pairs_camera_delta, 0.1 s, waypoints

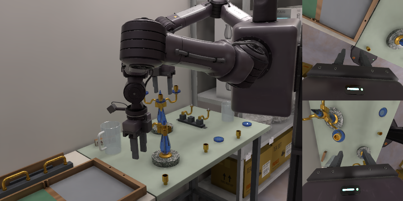R 53 -43 1373, 8 95 29, 82 11 -56, 62. L -38 168 1014, 6 95 30, 44 -29 85, 45. Base. Camera 638, -6 -95 -30

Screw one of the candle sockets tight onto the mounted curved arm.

R: position x=+69 y=-53 z=+76 rotation rx=-0.6 ry=-0.2 rz=-1.1 | L: position x=+62 y=+48 z=+64 rotation rx=-1.6 ry=-29.1 rz=-9.1 | base forward=+0 left=+0 turn_left=+0.0
